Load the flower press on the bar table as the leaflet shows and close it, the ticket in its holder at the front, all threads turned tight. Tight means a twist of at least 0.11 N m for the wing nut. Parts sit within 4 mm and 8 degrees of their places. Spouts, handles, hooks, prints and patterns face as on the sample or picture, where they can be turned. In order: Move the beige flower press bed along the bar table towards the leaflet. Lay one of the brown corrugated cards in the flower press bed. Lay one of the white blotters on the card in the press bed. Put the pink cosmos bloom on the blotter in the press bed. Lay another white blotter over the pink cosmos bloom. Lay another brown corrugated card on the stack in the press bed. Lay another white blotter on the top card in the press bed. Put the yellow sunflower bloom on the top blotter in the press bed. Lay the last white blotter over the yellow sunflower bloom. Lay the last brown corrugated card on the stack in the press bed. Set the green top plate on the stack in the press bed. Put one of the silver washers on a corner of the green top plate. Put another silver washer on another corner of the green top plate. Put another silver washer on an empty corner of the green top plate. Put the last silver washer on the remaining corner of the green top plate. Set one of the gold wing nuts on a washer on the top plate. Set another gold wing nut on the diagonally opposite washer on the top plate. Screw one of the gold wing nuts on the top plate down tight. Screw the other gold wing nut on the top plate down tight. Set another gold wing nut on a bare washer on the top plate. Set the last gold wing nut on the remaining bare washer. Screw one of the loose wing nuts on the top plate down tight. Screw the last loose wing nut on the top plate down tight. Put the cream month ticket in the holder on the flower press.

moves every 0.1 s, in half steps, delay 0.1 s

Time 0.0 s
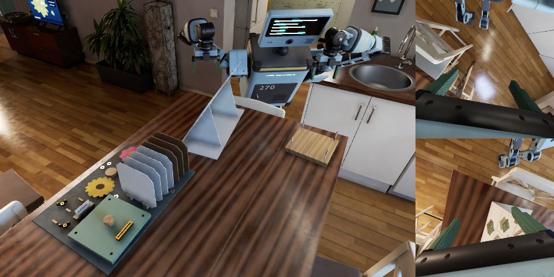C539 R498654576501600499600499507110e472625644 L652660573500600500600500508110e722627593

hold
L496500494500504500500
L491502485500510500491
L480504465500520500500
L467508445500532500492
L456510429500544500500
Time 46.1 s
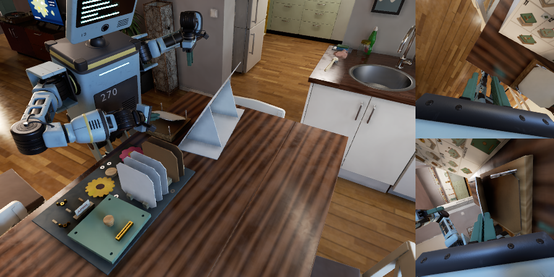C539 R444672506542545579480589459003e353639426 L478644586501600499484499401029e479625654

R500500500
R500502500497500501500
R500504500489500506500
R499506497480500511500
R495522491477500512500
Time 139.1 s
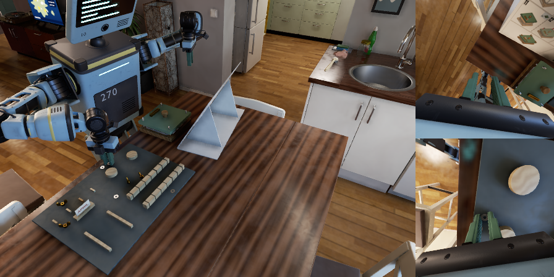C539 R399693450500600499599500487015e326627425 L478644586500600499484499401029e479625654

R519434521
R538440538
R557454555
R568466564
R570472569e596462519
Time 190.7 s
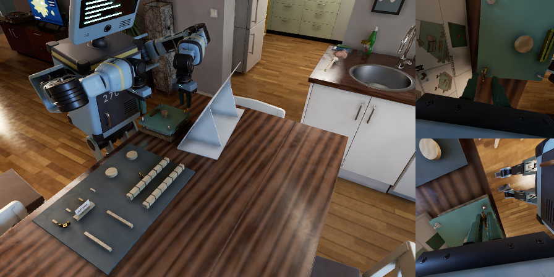C539 R426669511500600500420500560011e387609444 L475670525500600501419499558029e490611599

hold
R496508494 L500510500500496500500
R493518491 L500520500500492500494
R493524491 L501528498500492500500
R498524495 L501530498
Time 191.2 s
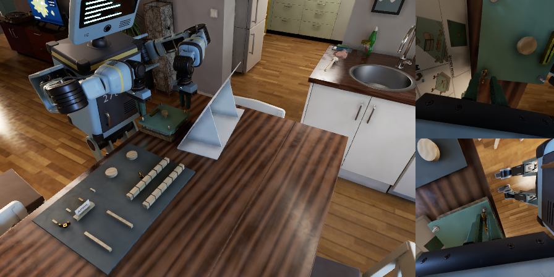C539 R425672509500600500420500560011e387610443 L475673525500600501417499555023e490612599

R498518499 L500526500
R500512500 L499518502500500500486
R500508500 L500508500
R500508500
R500510500
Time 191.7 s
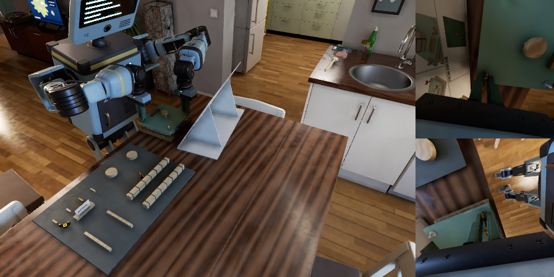C539 R425676509500600500420500560011e387613442 L475678525500600501416500554011e491615599

R500510500 L500504500500500500497
R500508500 L500504500500500500497
R500506500 L500504500500500500497
L500504500500500500497
L500504500500500500497
L500504500500500500497
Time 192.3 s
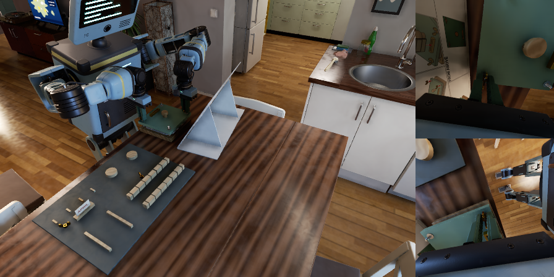C539 R425678509500600500420500560011e387614442 L475678525500600501416500554011e490615599

L500504500500500500497
R500502500500506500500 L500504500500508500497
R500502500500544500500e498484504 L500504500500546500497e500502500
R500502500500586500500 L500504500499586502497
R500502500500604500500 L500504500499604502497
R500502500500608500500e497476507 L500504500500608500504e503512499
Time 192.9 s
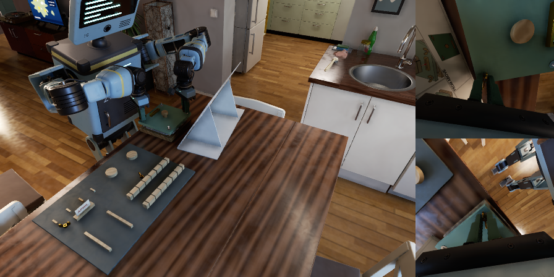C539 R425678509500600500453500588011e387612442 L475678525500600501447499585011e491616599

R501502498500608500500 L500504500500608500500
R501502498498608499500 L500504500500608500500
R501502498498608499500e495472511 L500504500500608500500e503514499
R501502498500608500500 L500504500500608500500
R502502496500608500500e494472513 L500504500500608500500
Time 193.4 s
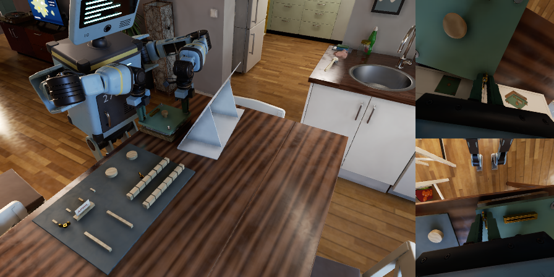C539 R425678509500600500550500586011e386605444 L475678525501600501543498590011e492619598

R502502496498608499500 L500504500500610500500
R500502496498608499500e494470515 L500504500500610500500e503510499
R500502496499608502500 L501504498502608501500
R500502496499608502500e493468517 L501504498502608501500
R500502496498608499500 L501504498500608500500
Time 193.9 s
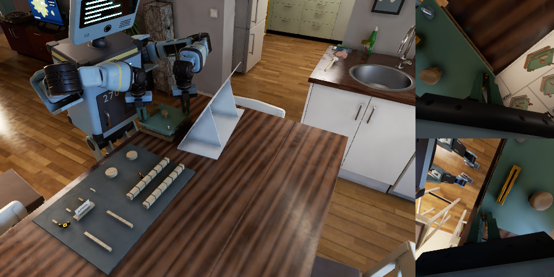C539 R425678509500600500600500502011e384598448 L475678525501600501599499510011e492622598

R498502495497608501500 L500504500500608500500e502508501
R498502495499608502500 L500504500500608500500
R497502497497606501500e493462527 L498504499500610500500
R497502497497606501500 L499504497500610500500
R497502497497608501500 L498504499500608500500e500508500
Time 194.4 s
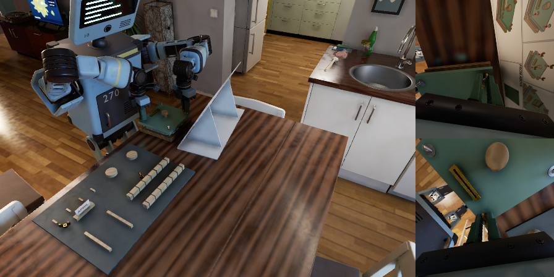C539 R425678509500600500555500416011e383589454 L475678525502600501561499421011e493625599

R497502497499608502500 L498504499500608500500
R496502498499608502500e491458542 L498504499500608500500
R496502498497608501500 L498504499502608501500
R496502498497608501500 L498504499500610500500e501508498
R496502498499608502500 L498504499500610500500
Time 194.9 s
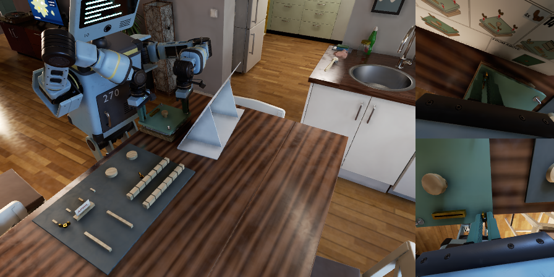C539 R425678509500600500457500410011e380578464 L475678525501600500465501406011e493628598

R496502500499606502500 L498504499500608500500
R496502500497606501500 L498504499500608500500e501508498
R497502501497606501500 L498504499500606500500
R497502501500598500500e495480541 L498504499500600500500
R498502499500562500500 L498504499500566500500
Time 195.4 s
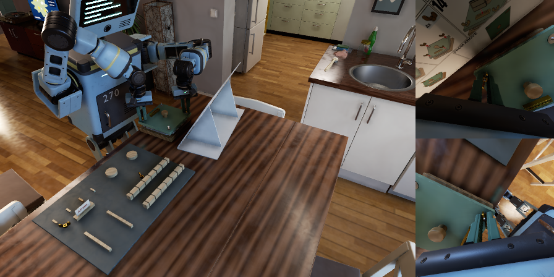C539 R425678509500600499401500488011e378569478 L475678525501600500402501479011e493630598

R498502499499524502500e501500503
hold
L500504500502502501500
hold
hold
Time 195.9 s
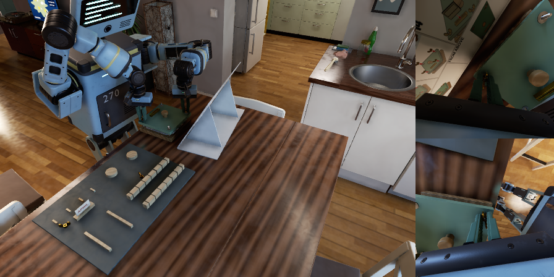C539 R425679509500600499400500507011e378569480 L475678525500600501400500499011e494631598

R498502499500530500500e502502496
R498502499500560500500e502504490
R498502499500570500500
R498502499500568500500
R500502500499542502500
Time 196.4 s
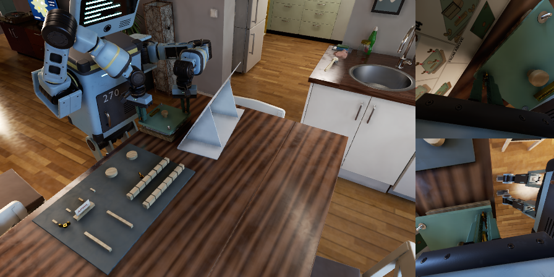C539 R425679509500600499412501547011e378568481 L475678525500600501400500499011e493630598

R500502500499514502500
hold
R500502500500500500500
L500500500
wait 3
R500502500500500500514 L500500500500500500514
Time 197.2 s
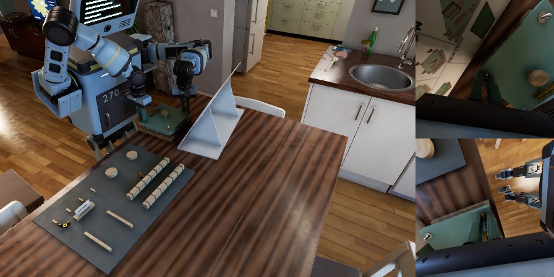C539 R425679509500600499419500558011e378567484 L475678525500600501400500499011e493630598

hold
hold
hold
R500500500500496500522 L500500500500496500522
R500500500500464500500 L500502500500464500500
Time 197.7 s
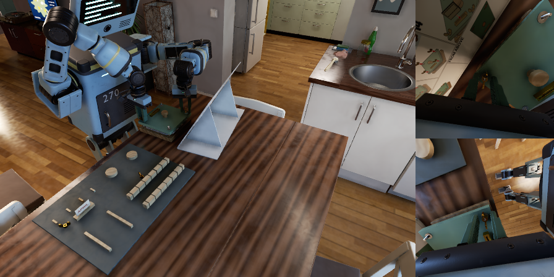C539 R425679509500600499419500558025e378567484 L475678525500600501400500499025e493630598

R500500500502422501500e507524444 L500504500500422500500
R500500500502400501500e513550403 L500504500500400500500
R501500498500394500500e514558402 L501502498500394500500
R502500496500394500500 L499500497500392500500
R500500500500396500500 L500500500500394500500e497488501
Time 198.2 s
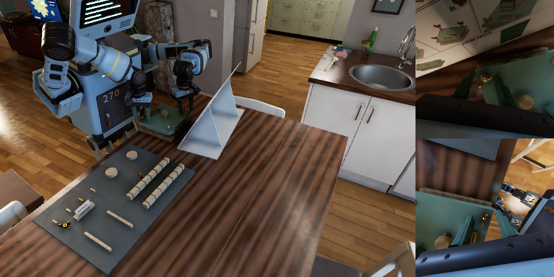C539 R425679509500600499400500492047e380576467 L475679525501600501424501435047e494630598

R501500503500396500500 L499500502500394500500
R499500502502396501500 L499500502500394500500
R500502500502396501500 L500504500502394501500e498494499
R501500498500394500500 L501500498500394500500
R500500500500394500500 L500498500500394500500
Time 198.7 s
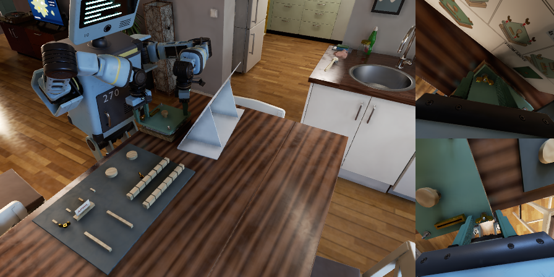C539 R425679509500600499452500412047e382587456 L475679525501600501514501401047e493628598

R499502502502396501500e506532476 L499504502500394500500e500492500
R500500500502396501500 L500502500500392500500
R500500500500394500500 L500498500500394500500
R500500500500394500500e507530483 L500500500500394500500e498488499
R500500500500394500500 L500500500500394500500
